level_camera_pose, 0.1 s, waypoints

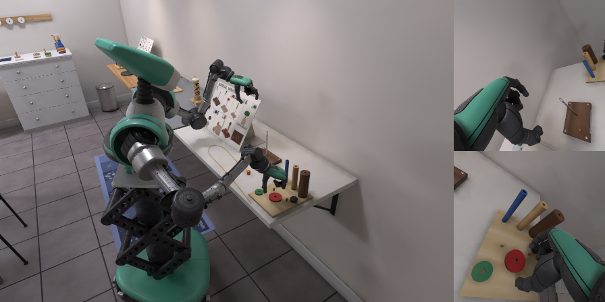R 165 768 957, 0 100 0, 96 0 27, 44, tips 15 6 125, 15 87 126, 6 44 75, -10 40 67, -22 39 60. L 85 533 1353, 31 95 -5, -89 31 32, 43, tips 15 -7 120, 15 -87 121, 6 -43 75, -10 -40 66, -21 -39 60. Base. Camera 840, -2 52 86, 100 4 0
R541692489500600500596500527044t500500500i500500500m500500500r500500500l500500500 L521633588531595495411531532043t500500500i500500500m500500500r500500500l500500500 B500500500

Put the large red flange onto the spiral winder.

R543696491500600500596500527044i500499500m500500499 L521633588531595495411531532044i500499500r500501500
